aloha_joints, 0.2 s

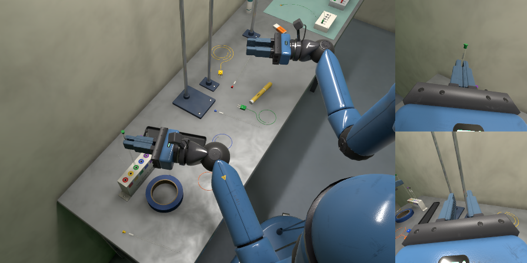R joints 43 2 101 86 -75 103, 540 -346 209, 85 53 -1, 53 -85 0, 28. L joints -29 -2 107 -79 -58 -109, 576 154 222, 89 46 -1, 46 -89 0, 4. Torso joints 656. Base. Camera 161 377 946, 35 -42 -84, -77 -63 -1
[-0.505, -0.033, 1.873, -1.384, -1.016, -1.895, 0.04, 0.743, 0.036, 1.755, 1.498, -1.317, 1.803, 0.30, 0.656, 0.000, 0.000, 0.000]

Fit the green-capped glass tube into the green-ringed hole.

[-0.506, -0.036, 1.853, -1.399, -1.011, -1.869, 0.06, 0.744, 0.036, 1.755, 1.498, -1.317, 1.803, 0.30, 0.656, 0.000, 0.000, 0.000]
